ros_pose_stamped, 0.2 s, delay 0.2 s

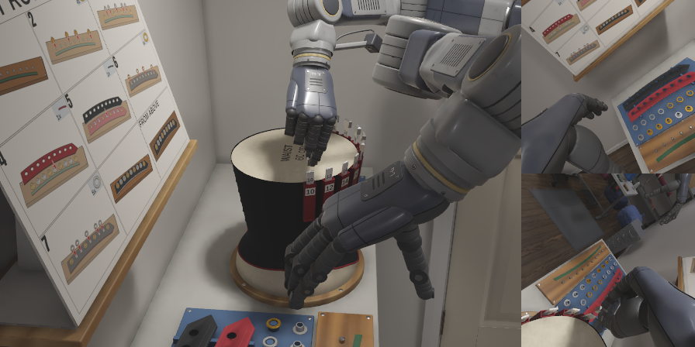R 504 -12 302, 18 -1 -98, -21 98 -5, 0, tips 15 38 124, 17 56 125, 6 45 63, -10 43 56, -22 42 51. L 430 393 363, 0 0 -100, -100 0 0, 96, tips 15 12 123, 21 -106 124, 4 -106 125, -13 -107 122, -28 -104 102. Base. Camera 445 861 728, 14 -87 -46, -99 -14 -5
right_pose: {position: {x: 0.5043, y: -0.0116, z: 0.3018}, orientation: {x: -0.109, y: 0.990, z: -0.015, w: 0.091}}
right_gripper: {position: 0.0000}
right_thumb: {thumb_x: 0.0154, thumb_y: 0.0380, thumb_z: 0.1239}
right_index: {index_x: 0.0170, index_y: 0.0556, index_z: 0.1253}
right_middle: {middle_x: 0.0065, middle_y: 0.0449, middle_z: 0.0629}
right_ring: {ring_x: -0.0098, ring_y: 0.0428, ring_z: 0.0559}
right_little: {little_x: -0.0219, little_y: 0.0420, little_z: 0.0506}
left_pose: {position: {x: 0.4299, y: 0.3932, z: 0.3627}, orientation: {x: 0.707, y: -0.707, z: -0.001, w: 0.000}}
left_gripper: {position: 0.0960}
left_thumb: {thumb_x: 0.0150, thumb_y: 0.0120, thumb_z: 0.1231}
left_index: {index_x: 0.0211, index_y: -0.1057, index_z: 0.1242}
left_middle: {middle_x: 0.0040, middle_y: -0.1062, middle_z: 0.1253}
left_ring: {ring_x: -0.0126, ring_y: -0.1069, ring_z: 0.1215}
left_little: {little_x: -0.0282, little_y: -0.1044, little_z: 0.1022}
base: {forward: 0.0000, left: 0.0000, turn_left: 0.000}

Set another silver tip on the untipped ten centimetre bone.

right_pose: {position: {x: 0.5069, y: -0.0138, z: 0.2943}, orientation: {x: -0.108, y: 0.990, z: -0.003, w: 0.091}}
right_gripper: {position: 0.0003}
right_thumb: {thumb_x: 0.0162, thumb_y: 0.0465, thumb_z: 0.1213}
right_index: {index_x: 0.0175, index_y: 0.0478, index_z: 0.1226}
right_middle: {middle_x: 0.0065, middle_y: 0.0449, middle_z: 0.0628}
right_ring: {ring_x: -0.0100, ring_y: 0.0421, ring_z: 0.0563}
right_little: {little_x: -0.0214, little_y: 0.0416, little_z: 0.0509}
left_pose: {position: {x: 0.4301, y: 0.3935, z: 0.3624}, orientation: {x: 0.707, y: -0.707, z: -0.001, w: 0.001}}
